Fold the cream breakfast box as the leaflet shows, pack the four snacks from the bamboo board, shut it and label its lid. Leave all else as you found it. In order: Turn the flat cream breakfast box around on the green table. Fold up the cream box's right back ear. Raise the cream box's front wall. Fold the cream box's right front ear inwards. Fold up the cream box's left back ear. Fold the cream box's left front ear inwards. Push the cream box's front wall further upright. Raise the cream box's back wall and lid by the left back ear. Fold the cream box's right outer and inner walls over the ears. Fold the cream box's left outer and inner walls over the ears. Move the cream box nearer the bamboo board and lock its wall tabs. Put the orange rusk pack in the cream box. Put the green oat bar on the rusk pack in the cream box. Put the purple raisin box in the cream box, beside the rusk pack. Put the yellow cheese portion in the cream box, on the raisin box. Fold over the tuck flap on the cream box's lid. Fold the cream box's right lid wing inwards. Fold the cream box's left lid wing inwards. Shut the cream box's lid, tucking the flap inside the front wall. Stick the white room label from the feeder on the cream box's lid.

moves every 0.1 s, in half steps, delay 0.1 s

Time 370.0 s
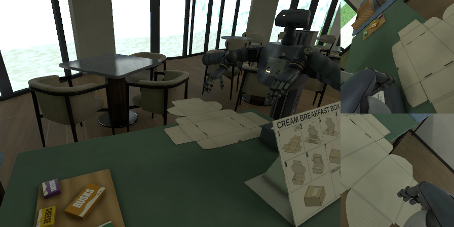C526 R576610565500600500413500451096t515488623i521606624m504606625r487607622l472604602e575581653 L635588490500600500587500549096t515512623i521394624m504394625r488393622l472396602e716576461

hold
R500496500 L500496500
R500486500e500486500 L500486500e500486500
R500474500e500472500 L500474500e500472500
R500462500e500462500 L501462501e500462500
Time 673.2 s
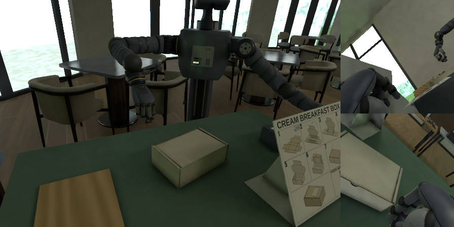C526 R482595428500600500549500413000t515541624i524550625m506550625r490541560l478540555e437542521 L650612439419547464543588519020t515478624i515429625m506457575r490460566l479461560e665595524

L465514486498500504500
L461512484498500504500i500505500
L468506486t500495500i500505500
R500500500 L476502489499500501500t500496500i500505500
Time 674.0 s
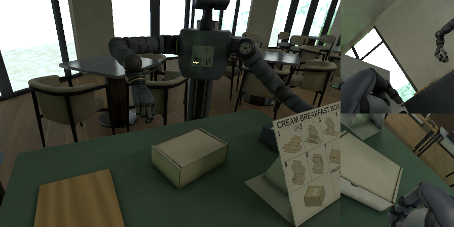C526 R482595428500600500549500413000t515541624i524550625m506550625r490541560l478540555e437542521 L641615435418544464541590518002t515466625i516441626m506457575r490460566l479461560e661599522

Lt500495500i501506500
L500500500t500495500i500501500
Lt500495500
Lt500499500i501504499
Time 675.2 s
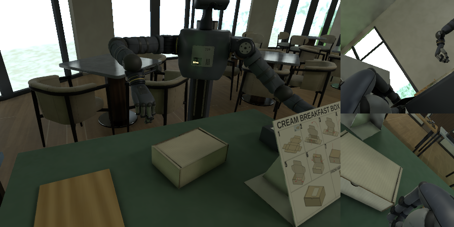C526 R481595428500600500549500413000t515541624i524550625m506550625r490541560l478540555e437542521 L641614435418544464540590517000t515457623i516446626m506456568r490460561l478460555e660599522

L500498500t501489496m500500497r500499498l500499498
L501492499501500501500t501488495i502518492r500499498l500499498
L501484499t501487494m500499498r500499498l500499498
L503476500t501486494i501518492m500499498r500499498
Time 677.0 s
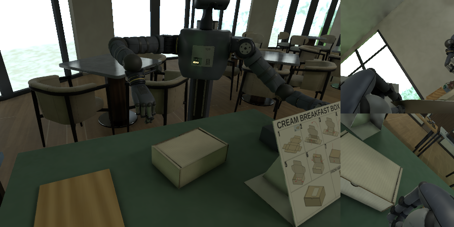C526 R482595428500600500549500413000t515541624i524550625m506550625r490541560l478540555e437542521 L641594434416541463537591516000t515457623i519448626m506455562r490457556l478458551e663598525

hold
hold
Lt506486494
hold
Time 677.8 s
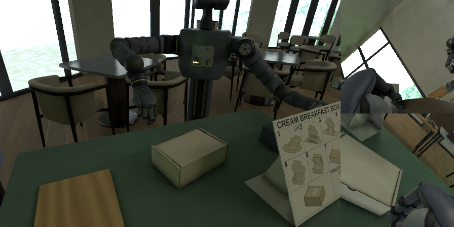C526 R487596422500600501549500413000t515541624i524550625m506550625r490541560l478540555e445544513 L633592436418542460534591524000t516457623i519448626m506455562r490457556l478458551e662603535

R565506432 L404482504517482509500e491522549
R546504450 L400488491514484506500e488518525
R527504470 L397494483513486505500e486514505
L396496478511486506500t507486494e486510491
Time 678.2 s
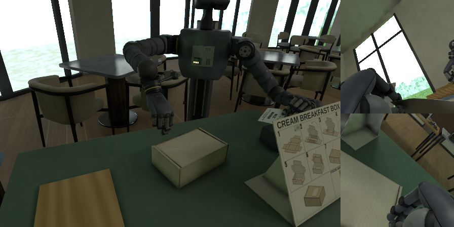C526 R499596409500600501549501413000t515541624i524550625m506550625r490541560l478540555e461545504 L613589436421543455526588539000t516457623i519448626m506455562r490457556l478458551e660607541

L396498475510486505500
L398500474511488503500
L399498473511488503500
L398500471513486505500
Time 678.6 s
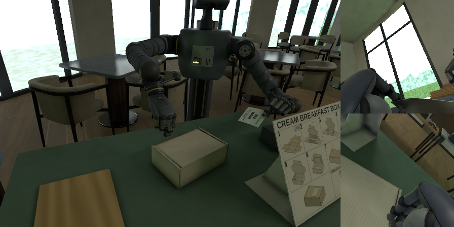C526 R500597409500600500549500413000t515541624i524550625m506550625r490541560l478540555e461545504 L590589431424544452518585549000t516457623i519448626m506455562r490457556l478458551e659606535

L402500473510488505500
L409500475508490503500
L419502474508490503500e517422406
L424510464507490502500
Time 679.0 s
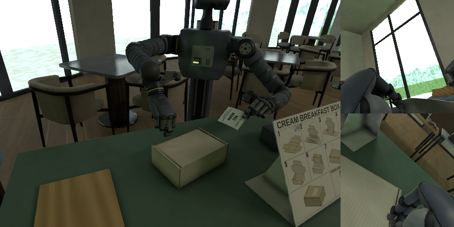C526 R499597408500600500549500413000t515541624i524550625m506550625r490541560l478540555e461545504 L570588425426545449511582556000t516457623i519448626m506455562r490457556l478458551e663593518

R500500500 L416516458508492500500t508486494i501518492
L410514452506492500500
L412516448506494500500i501517493
L412518448506494500500i503515493
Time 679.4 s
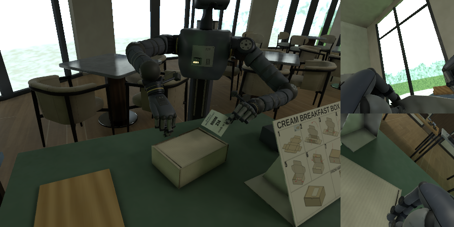C526 R500597408500600500549500413000t515541624i524550625m506550625r490541560l478540555e461545503 L551592416428546447506579561000t515458623i516448626m506455562r490457556l478458551e650592501

L413516447504494502500
L413516447503494500500t505485494i498518491
L416516449504496499500
L445510466503496500500i500518492
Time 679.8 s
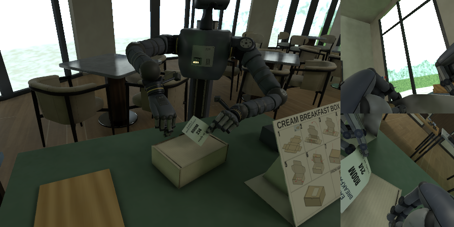C526 R500597408500600500549500413000t515541624i524550625m506550625r490541560l478540555e461545503 L533595405430547446503577564000t517457623i519448626m506455562r490457556l478458551e630593491

L479504486
hold
L504500502500500500500
L503500500
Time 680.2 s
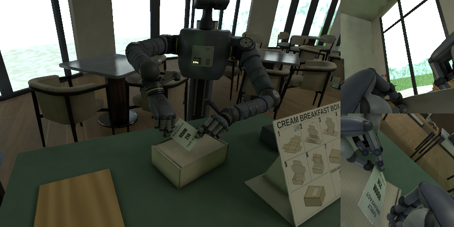C526 R500597408500600500549500413000t515541624i524550625m506550625r490541560l478540555e461545503 L528596402431548446502576565000t518457623i521448626m506455562r490457556l478458551e626594491

hold
hold
R499498501 L501498499
hold
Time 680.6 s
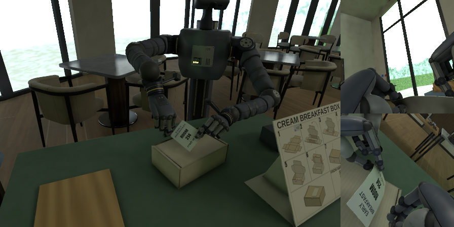C526 R499597408500600500549500413000t515541624i524550625m506550625r490541560l478540555e461545504 L528596402431548446502576565000t518457623i521448626m506455562r490457556l478458551e626594490

L501500499
hold
hold
R500498500 L500512500497498497500
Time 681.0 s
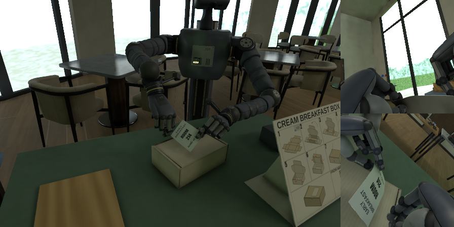C526 R499597408500600500549500413000t515541624i524550625m506550625r490541560l478540555e461545504 L528596401431548446502576565000t518457623i521448626m506455562r490457556l478458551e626594490

L500524500493498493500e487526515
L501526501493498495500e488528519
L504522504496498498500e494520517
L505516506e498514513
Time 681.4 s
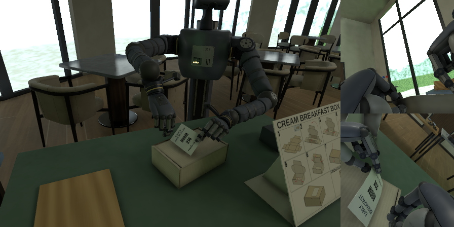C526 R499596408500600500549500413000t515541624i524550625m506550625r490541560l478540555e461545504 L529601401433548443504579562000t518457623i521448626m506455562r490457556l478458551e624598494

L505514506e499514511
L504514504e501512510
L504514504e500510508
L504508502e500506506
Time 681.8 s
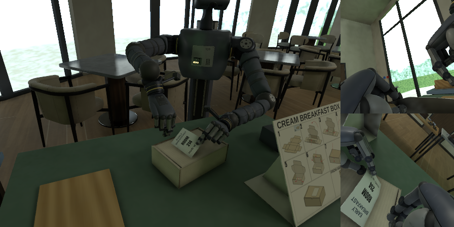C526 R499596408500600500549500413000t515541624i524550625m506550625r490541560l478540555e461545504 L530604403433548443503579562000t518457623i521448626m506455562r490457556l478458551e624601496

Le500502503
L500500500
hold
R504502502
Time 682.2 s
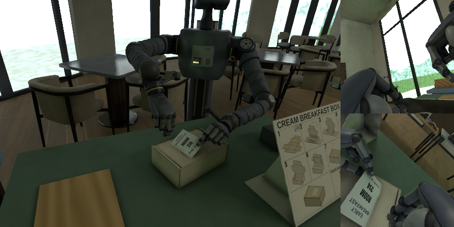C526 R499596408500600500549500413000t515541624i524550625m506550625r490541560l478540555e461545504 L530605403433548443503579562000t518457623i521448626m506455562r490457556l478458551e624601496

R525512504
R548524508
R555530510
R548528508
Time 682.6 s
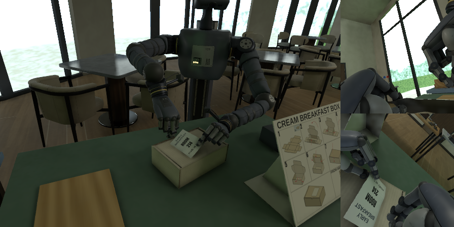C526 R506600410500600500549500413000t515541624i524550625m506550625r490541560l478540555e463547503 L530605403433548443503579562000t518457623i521448626m506455562r490457556l478458551e624601496

R531528507
R515526505e504504499
R506522503
R503516500
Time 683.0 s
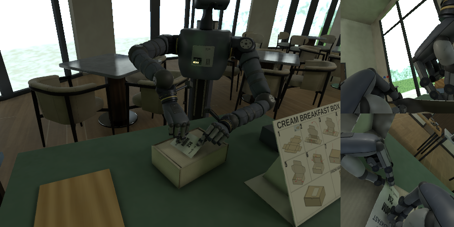C526 R512606411500600500549500413000t515541624i524550625m506550625r490541560l478540555e464548502 L530605403433548443504579562000t518457623i521448626m506455562r490457556l478458551e624601496

R501516501
R500516500
R499516501
R500514500
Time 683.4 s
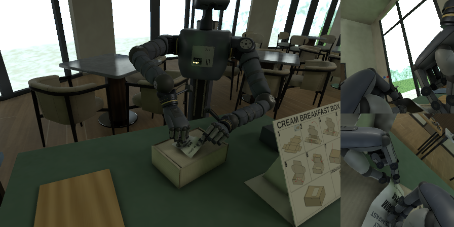C526 R512609411500600500549500413000t515541624i524550625m506550625r490541560l478540555e465550502 L530605403433548443503579562000t518457623i521448626m506455562r490457556l478458551e624601496

hold
hold
Rt502517494i498493497m499493496r500500501
R499510501t504530485i496487494m499487492r500500499l501500499
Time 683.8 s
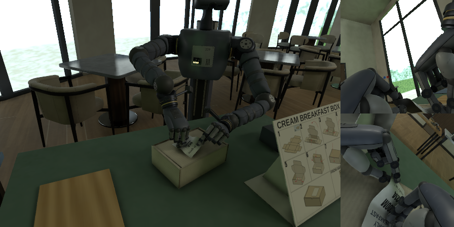C526 R512609411500600500549500413000t515541624i524549625m506549625r490541560l478540555e465550502 L530605403433548443503579561000t518457623i521448626m506455562r490457556l478458551e624601496

Rt505536479i495483491m499484489r500501498l501500498
R499506501t505533480l500501498
R500502503t505531482r500501497l500501498
R499496501m499486491l500501498
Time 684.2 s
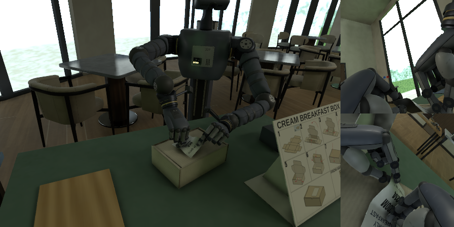C526 R512609411500600500549500413000t515547622i523549625m505547623r490542559l478541553e465550502 L530605403433548443503579562000t518457623i521448626m506455562r490457556l478458551e624601496

R497494500
R500494500r499501499
Rt505528484i496483492
Rt503521488i497487494m499490494r500501498l500501498
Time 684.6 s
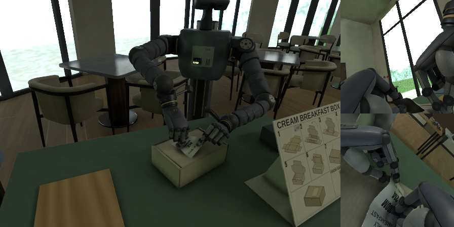C526 R512609411500600500549500413000t515548622i523550625m506547624r490543557l478542551e465550502 L530605403433548443503579562000t518457623i521448626m506455562r490457556l478458551e624601496

R500498500t501513493i499491496m499494497r500501498
Rt500505497i499495498m499498499r500501498
Rt499498500i498501501m499501501r500501498l500501498
Rt499496500i499502501m500502501r499500500l500500501
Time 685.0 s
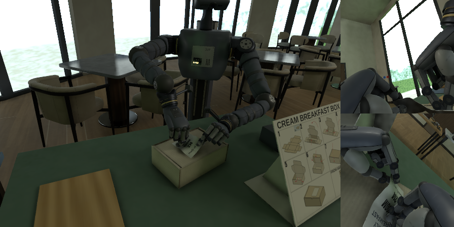C526 R512609411500600500549500413000t515546622i525549625m505548624r490544554l478543549e465550502 L530605403433548443503579562000t518457623i521448626m506455562r490457556l478458551e624601496

R500498500m500502501r500499503l501498503
Rr500498504l501498504
Rr500498504l501498504
R501500501r500499503
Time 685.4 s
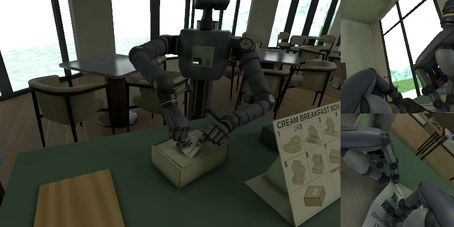C526 R512608411500600500549500413000t515543622i524549625m505549625r490542557l478541552e465550502 L530605403433548443503579562000t518457623i521448626m506455562r490457556l478458551e624601496

hold
R499500501r500500501 L499500501
R493500501 L494500500499504499500
R490500504l501500501 L489500499499506499500
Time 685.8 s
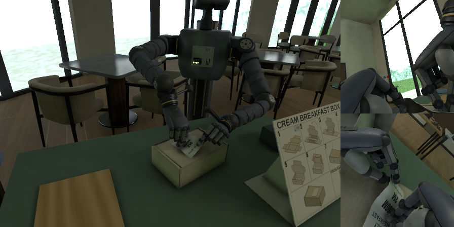C526 R512608411500600500549500413000t514542622i524549625m505549625r490541560l478540554e464550502 L530605403433548443504579561000t518457623i521448626m506455562r490457556l478458551e624601496

R490500504 L487500498500506500500
R491502502 L489500499
R494506503 L493500501500502500500
R499510501 L497498500500502500500
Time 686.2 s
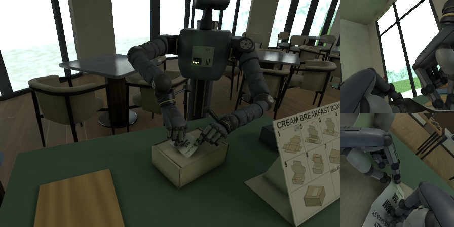C526 R510609412500600500549500413000t514542622i524549625m505550625r490542560l479540555e463550503 L527605403431548445506579561000t518457623i521448626m506455562r490457556l478458551e622602496

R499512501 L500498500
R500512500
hold
Ri501503501
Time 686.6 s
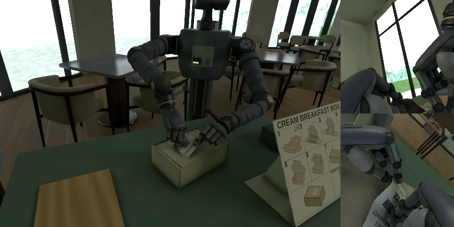C526 R510609412500600500549500413000t514542622i524548625m505549625r490542560l479540555e463551503 L527605403431548446507579561000t518457623i521448626m506455562r490457556l478458551e622601496

hold
hold
R499514501t500500499 Lt503493498i498511496
R499516501 Lt499500500i500501500
